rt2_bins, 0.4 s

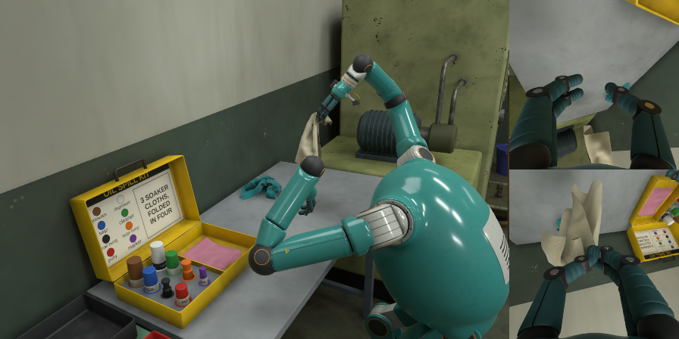R 428 -188 1261, 57 22 -79, -11 97 20, 0, tips 0 -3 144, 12 -2 144, -12 4 147. L 397 112 1014, 44 -37 -82, 90 24 37, 32, tips 0 25 146, 12 -24 146, -12 -24 146. Base. Camera -165 1210 1643, 51 -78 -37, -85 -53 -6

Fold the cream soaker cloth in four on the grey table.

0 128 128 128 128 128 128 255 128 128 128 128 128 128 128 128 128 128 128 128 128 128 128 192 128 128 128 128 128 128 128 128 128 53 80 128
